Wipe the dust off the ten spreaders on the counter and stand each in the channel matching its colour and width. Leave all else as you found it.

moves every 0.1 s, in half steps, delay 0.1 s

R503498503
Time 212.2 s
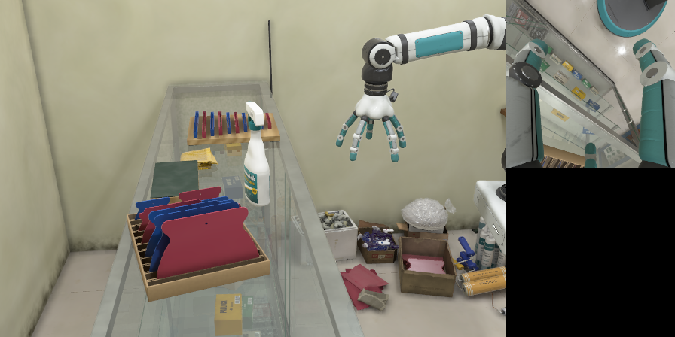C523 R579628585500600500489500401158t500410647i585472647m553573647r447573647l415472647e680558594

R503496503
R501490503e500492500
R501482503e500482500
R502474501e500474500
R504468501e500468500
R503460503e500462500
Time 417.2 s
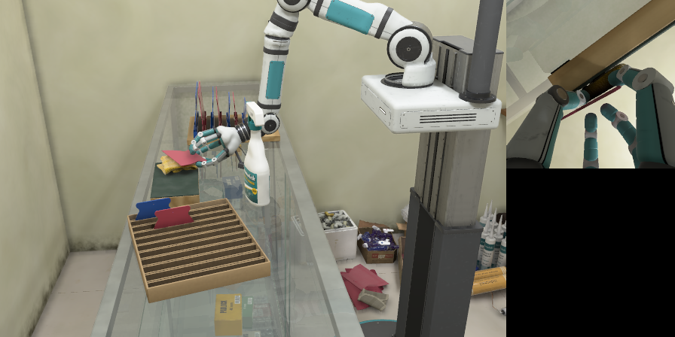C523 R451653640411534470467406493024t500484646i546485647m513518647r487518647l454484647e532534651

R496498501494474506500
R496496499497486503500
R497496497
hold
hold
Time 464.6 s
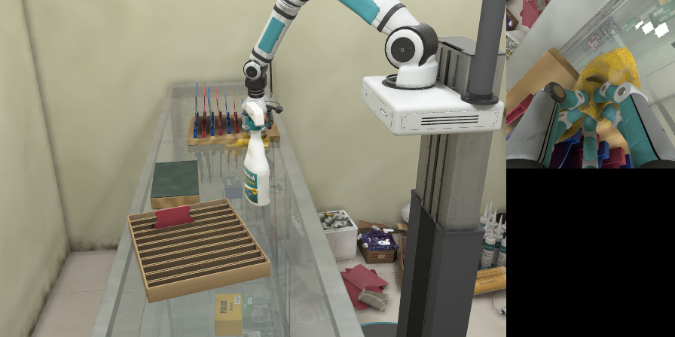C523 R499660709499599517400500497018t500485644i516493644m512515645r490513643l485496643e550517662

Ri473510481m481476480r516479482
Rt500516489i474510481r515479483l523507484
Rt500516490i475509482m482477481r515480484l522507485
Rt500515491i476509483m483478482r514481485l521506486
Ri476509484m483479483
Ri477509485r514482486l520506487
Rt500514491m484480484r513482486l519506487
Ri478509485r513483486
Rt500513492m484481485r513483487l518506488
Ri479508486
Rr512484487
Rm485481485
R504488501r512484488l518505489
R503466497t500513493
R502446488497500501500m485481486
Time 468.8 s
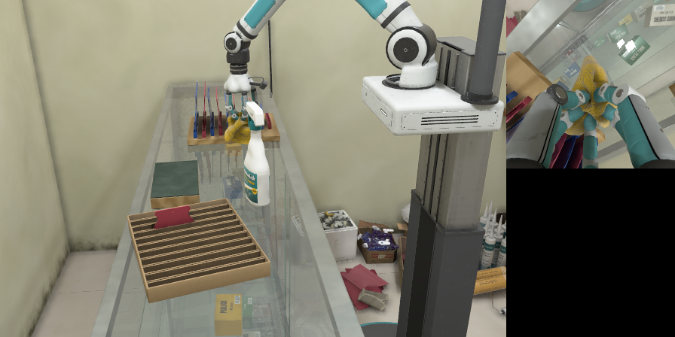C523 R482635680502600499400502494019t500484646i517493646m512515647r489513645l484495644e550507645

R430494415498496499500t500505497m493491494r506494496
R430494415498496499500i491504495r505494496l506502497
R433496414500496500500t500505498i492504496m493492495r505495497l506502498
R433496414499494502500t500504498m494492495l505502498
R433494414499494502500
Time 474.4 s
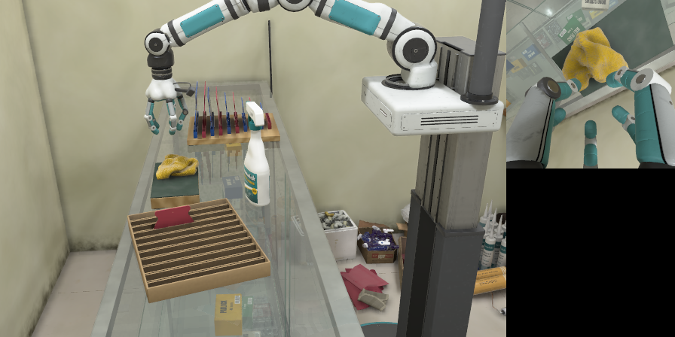C523 R432625629500600500401500484054t500470650i543486646m523531649r478530649l457486647e529529623

Rt500516496m496495501r504495501
Rm496494500r504494500
Rm495493499r505493499
Rm494492498r505492498
Rm494492498r506492498
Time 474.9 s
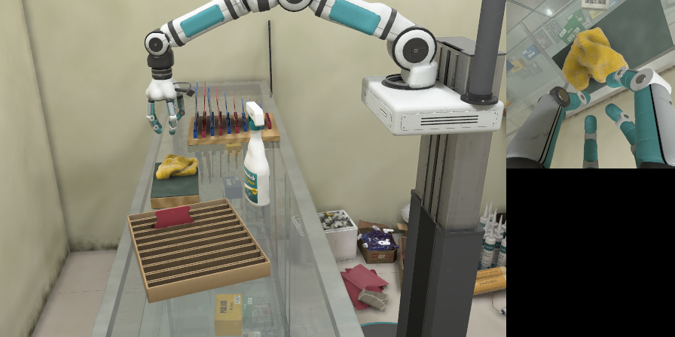C523 R432625629500600500401500484029t500486646i543486646m516522649r484521649l457486647e529529623

R503498499500498500500m494492498r506492498
R505500478500486500500m495494498
R509504452501472498500
R514508423501458496500m499498499
R516510402501448496500
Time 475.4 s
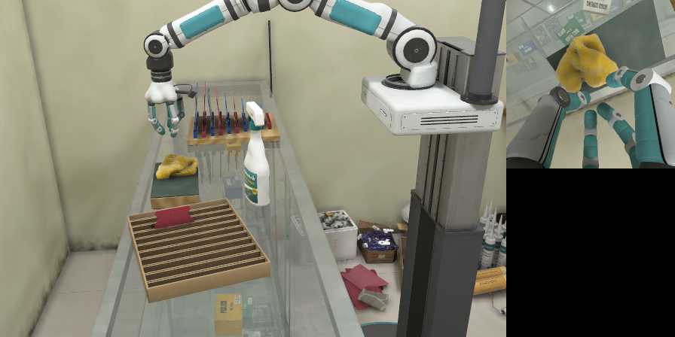C523 R433626619501600501406502466016t500486646i543486646m510514647r490513647l457486647e529528618

R518512388501440496500
R522514385501436496500
R522514385501436496500
R522512385501436496500
R523512388499436497500
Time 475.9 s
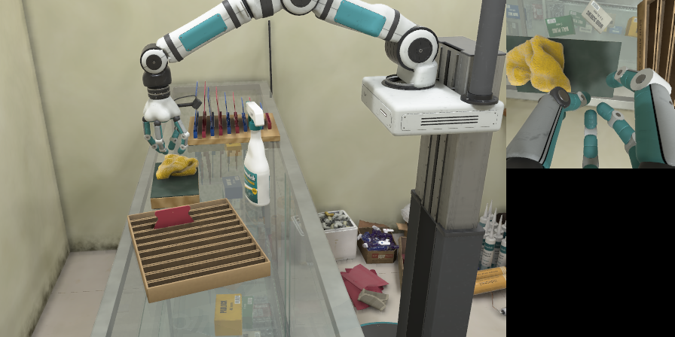C523 R438630589504600504440506420015t500486646i543486646m510513647r490513647l457486647e529530603

R525514388499436497500
R527514389500436500500
R527514387500436500500
R526514391500436500500
R526516399499436502500
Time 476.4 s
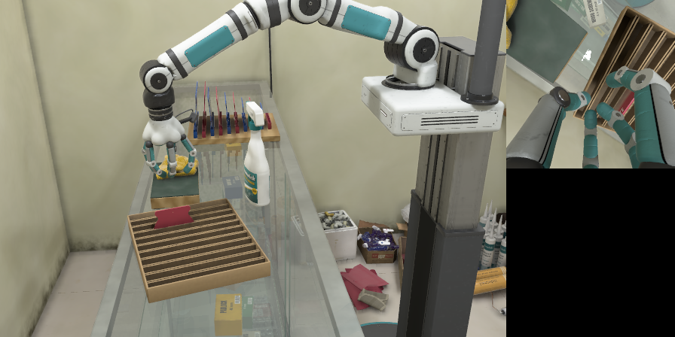C523 R444634558502600506495507400015t500486646i543486646m510513647r490513647l457486647e532534588

R524518411499440502500
R521520427501448503500
R513526454501466503500
R507532479499484502500
R503522497498494499500
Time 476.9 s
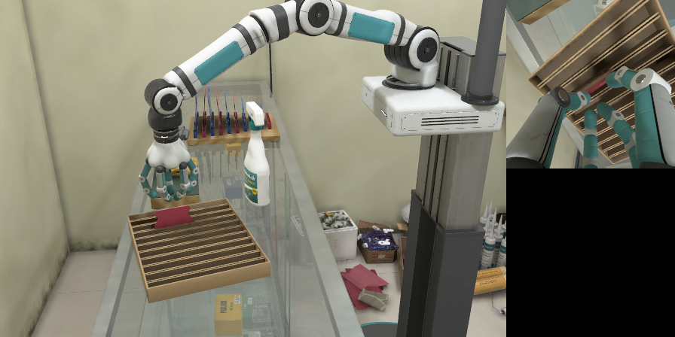C523 R448641541497600507534508406015t500486646i543486646m510513647r490513647l457486647e534539580

hold
hold
hold
hold
hold
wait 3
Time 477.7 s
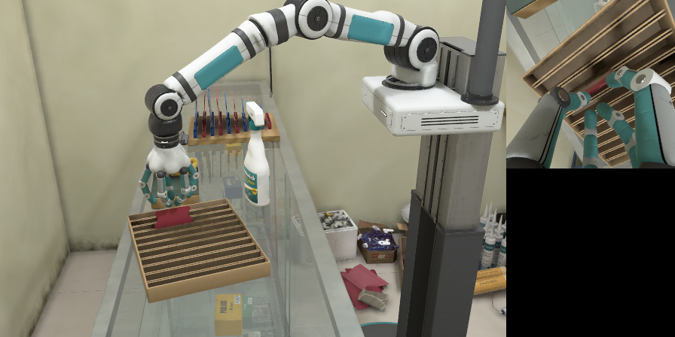C523 R448643541498600507534507406015t500486646i543486646m510513647r490513647l457486647e533540580

R502512507
R501528509499502502500
R501534509
R503530505
R503528503
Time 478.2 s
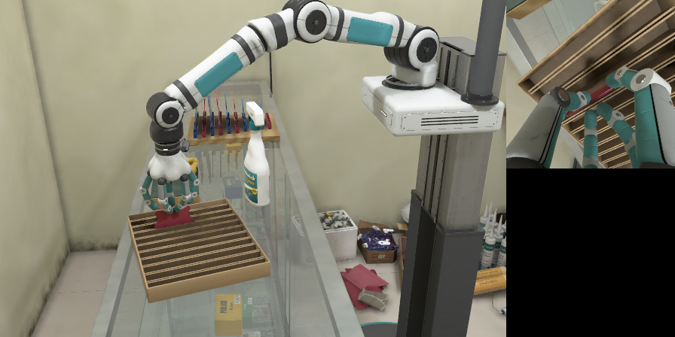C523 R448649542497600507533507406015t500486646i543486646m510513647r490513647l457486647e532543580

R503524503
R501514503
hold
hold
hold
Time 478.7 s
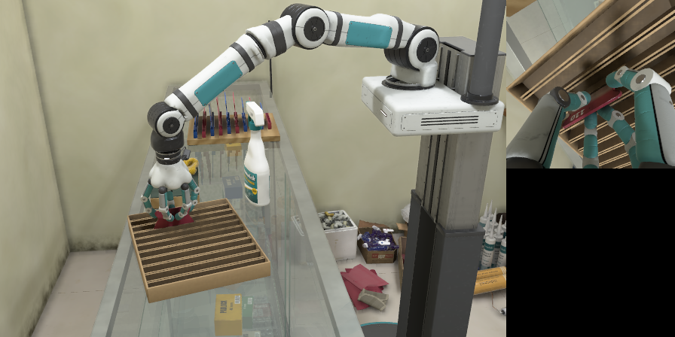C523 R448653542497600507534507406015t500486646i543486646m510513647r490513647l457486647e532545580

R503496503
Rt500508499i492503500m496495499r504495499l508502500
Ri494502501m492490493r508489493l506502501
Ri494502501m492490493l506502501
Ri493502500m492490492r508490492l507502500
Rt500505499i492503500m492491492r508490492l508503500
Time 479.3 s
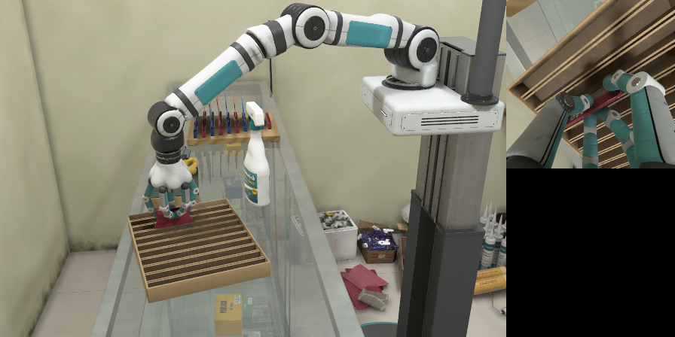C523 R448653542497600507534507406002t500491646i536488647m506507643r494507644l464488647e532545580

Rt500507497i492503499m492491492r508491492l508503499
Rt500510496i492503499m492491492r508491492
Rt500511494i491503499l508503499
Rt500512493i491504498r509492492l509503498
Rt500512491i492505498m491492492l509504498
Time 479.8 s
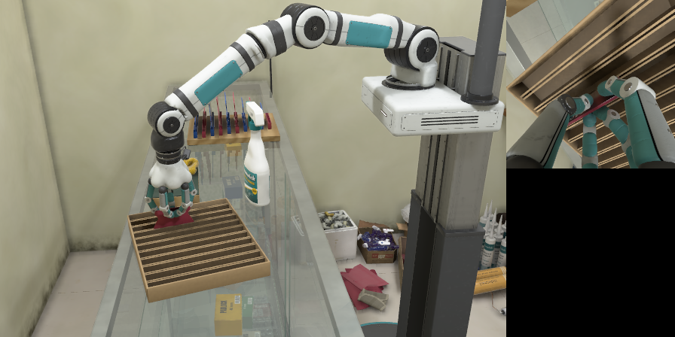C523 R448653542497600507534507406000t500492647i526490647m506506643r494506643l473491647e532545580

Rt500512490i496505498l506504498
Rt500512490i501505498l501504499
hold
R503494503
R504474501
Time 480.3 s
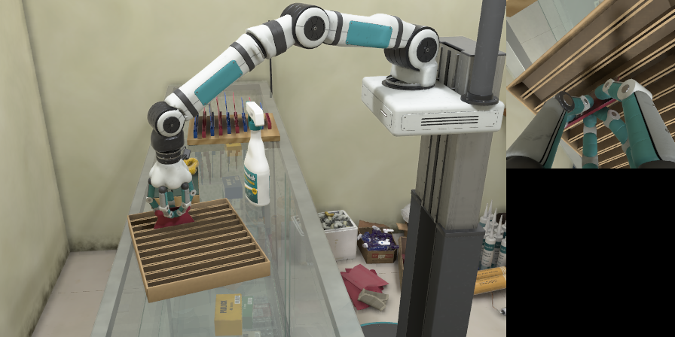C523 R448653542497600507534507406000t500492645i523492645m506506642r494506643l478492646e532545580

R504450499
R504432499
R502430507499504502500
R496444532500518513500
R494462565501532523500
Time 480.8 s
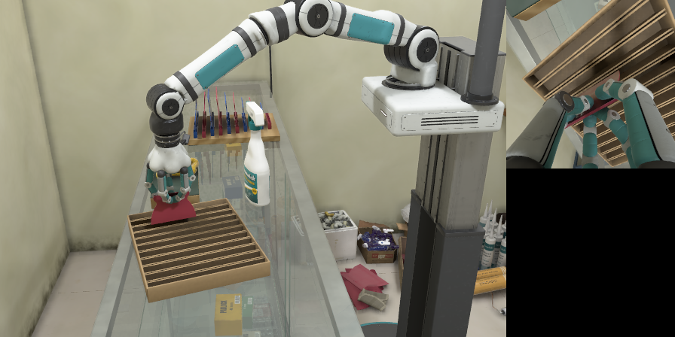C523 R448639543495600507531508405000t500493645i523492645m506506642r494506643l478492646e535534582

R495474589498538533500
R497478602495540536500
R499478615490540537500
R501478622486538538500
R504478627478538537500
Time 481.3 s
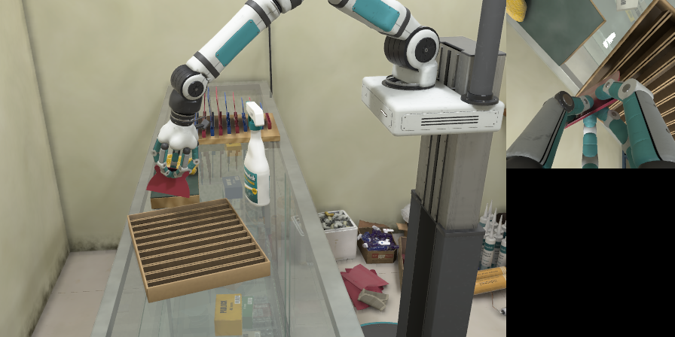C523 R445633568468594508494506400000t500493645i523492645m506506642r494506643l478492646e543512595

R506476628470536535500
R506476626463536530500
R508478622459538529500
R511482617456538528500
R516490608452536527500
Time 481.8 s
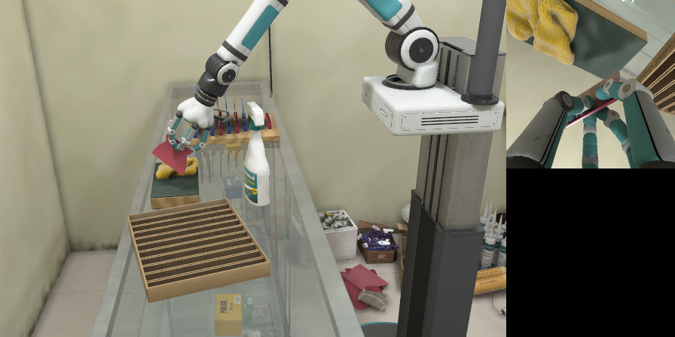C523 R446627601443582496464470412000t500493645i523492645m506506642r494506643l478492646e551500613

R522502597450534526500
R529518587446530525500
R535534576442524524500
R538546565440518525500
R539548554442512524500
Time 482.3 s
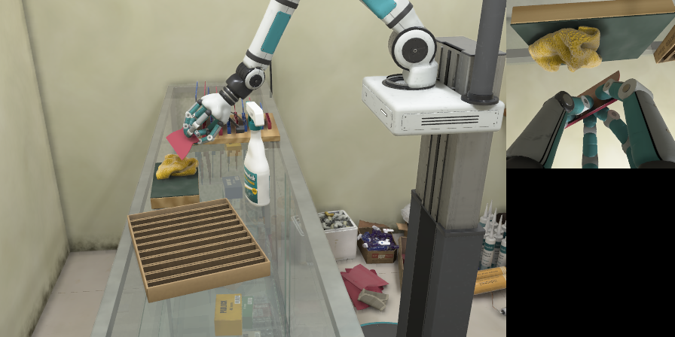C523 R452631623423560478456425450000t500493645i523492645m506506642r494506643l478492646e546505631

R540544546447508521500
R533532536459506518500
R524522524471504512500
R513510511486502506500
R506502502495500503500
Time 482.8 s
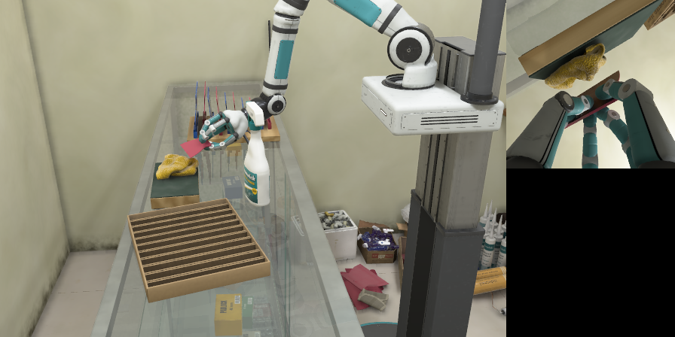C523 R460640633414537465466407486000t500493645i523492645m506506642r494506643l478492646e539519645

R503498499
hold
hold
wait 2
R501500498
hold
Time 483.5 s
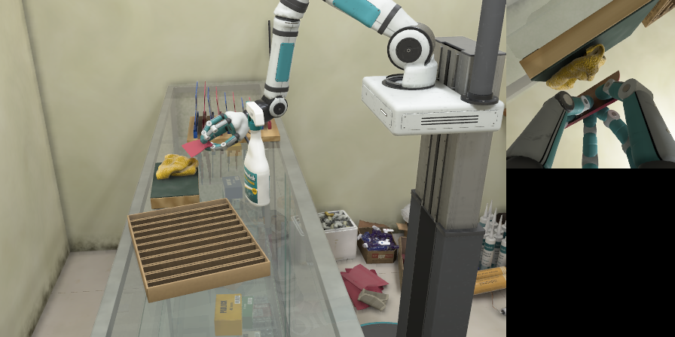C523 R460640632414536464467407486000t500493645i523492645m506506642r494506643l478492646e539519645

R503498499
hold
hold
R484504499499504502500
R465512497499506502500
R466526495
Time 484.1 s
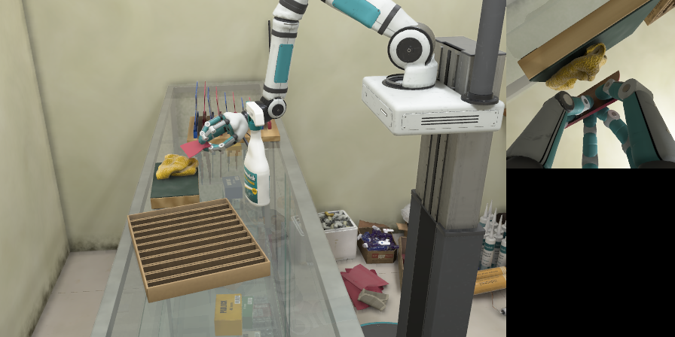C523 R456642632413535466467406487000t500493645i523492645m506506642r494506643l478492646e537522644

R480536496
R492542498
R500542500
R502538501
R504530499t500502501i505499502l493500501
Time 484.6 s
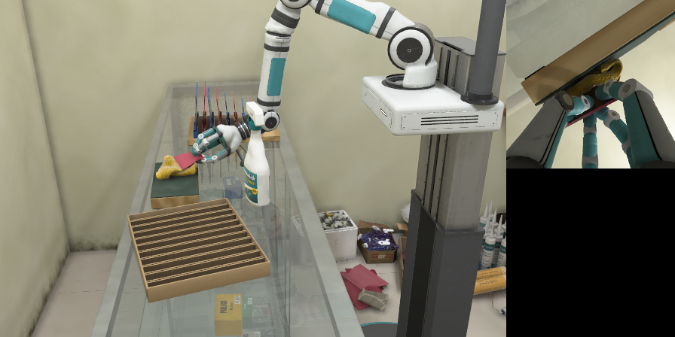C523 R453652632413535466467406488001t500493645i523492645m505507643r494507643l478491646e532532644

R503516499t500503501i509498504l491500501
Rt500507499i511498504l490502501
Ri510499503l491505500
Rt500510495i505501500l495507499
Rt500510493i498503498l500509499
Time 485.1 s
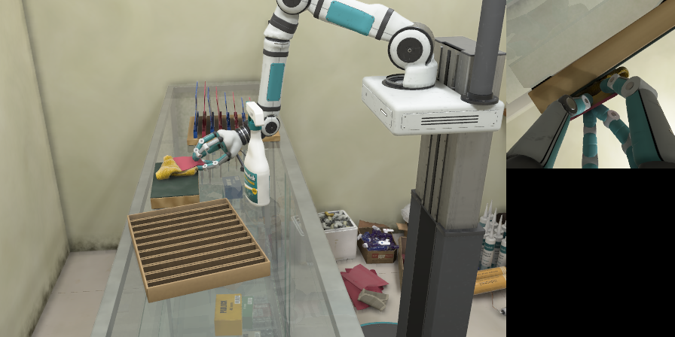C523 R453654632412535467467406488001t500492648i534489649m505507642r494507643l467490647e531534645

hold
hold
hold
hold
hold
R508498488501494498500
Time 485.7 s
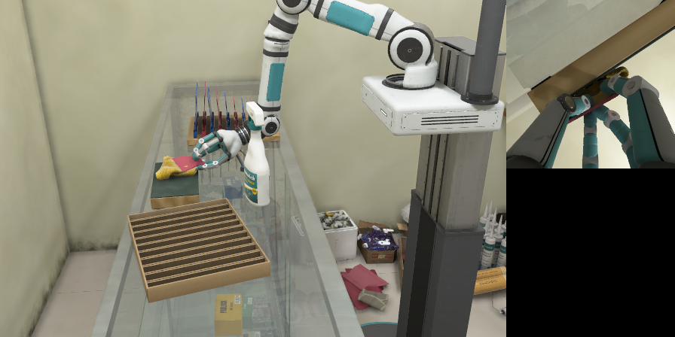C523 R453654631412535466467406488001t500492647i532490647m505507643r494507644l468492647e531534645

R514496475499488497500
R514498477499488497500
R507500490501496498500t500502498i494501499l507498499
R495500515503508499500t500503497i490502498l511497499
R487498534504518501500t500505496l511496499
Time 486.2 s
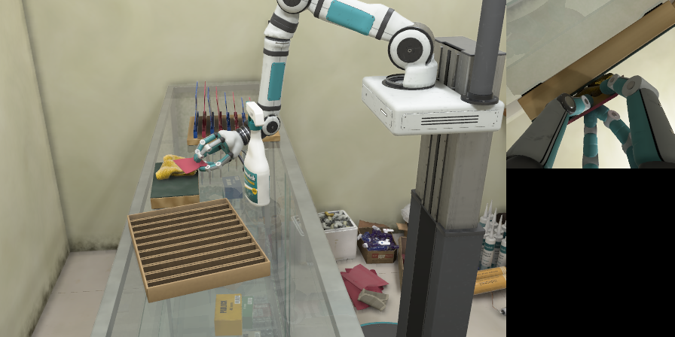C523 R455654628415535462467407487002t500491647i530489647m505506642r494507643l470490647e531533644

R488498538504520501500t500509494i491505497l510500498
R493498527503516499500t500511494i494506498l506505498
R501498503501502498500t500513494i498505499l501510498
R509498478500488500500
R513500466498482499500
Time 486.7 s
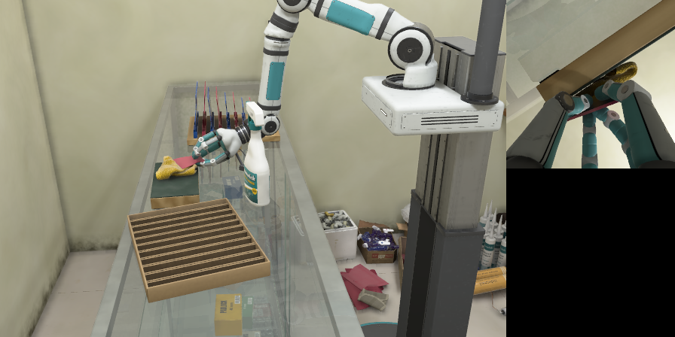C523 R452654633411536470466407488001t500492646i522493646m505507643r494506643l479490646e531533644

R513500471498484499500t500502499i509497502l490502502
R504500493500496500500t500503498l489504502
R495502517502510501500t500504496i508497501l488506501
R490502537504520499500t500506495i507499500l490507500
R491502549504526499500t500508494i503501499l495507499
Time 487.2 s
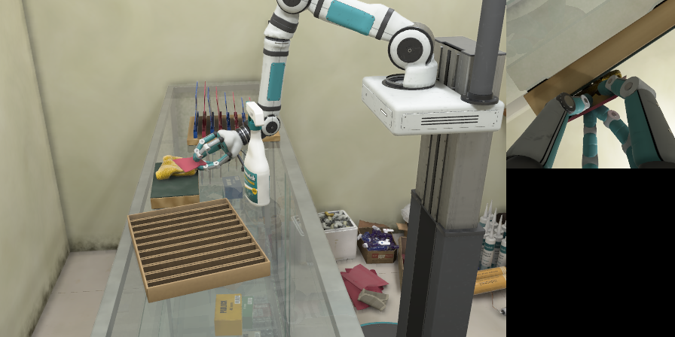C523 R453654632412535468467406488002t500491646i531489647m505506642r494507643l468491647e531533644

R494502553504528501500t500510495i498504499l502507498
R500502546504524501500
R502498534504518499500t500504500i493502500l510500499
R504492520504512499500t500505499i493500501l510499499
R506470508t500507498i493500501
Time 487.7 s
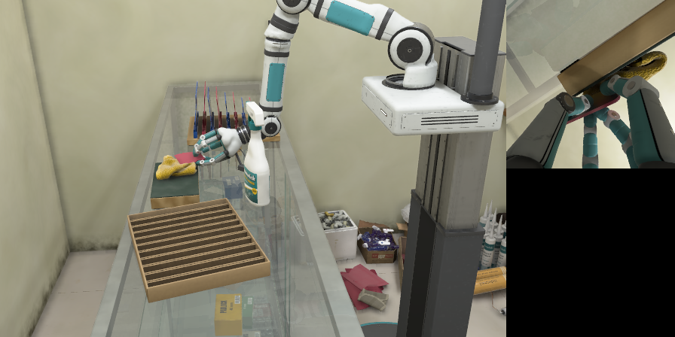C523 R451654643408536487465407492001t500491647i529491647m505506642r494506643l469490647e531533644

R511450499500500500500t500509495i493501499l506501498
R512440489498492499500t500511494i494503498l505501499
R514444475498486499500t500511492i498503498l505501499
R511460464498480499500
R511476457496476501500
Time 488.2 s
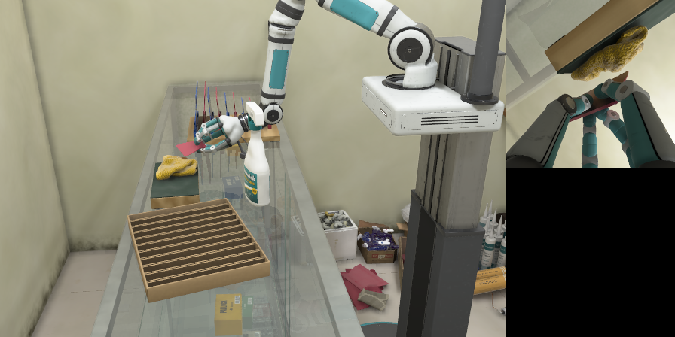C523 R454642640409536482465407490000t500492647i523491647m505506642r494506643l477489646e537521643

R508492467496480501500
R506498481498486499500
R505500491
hold
hold
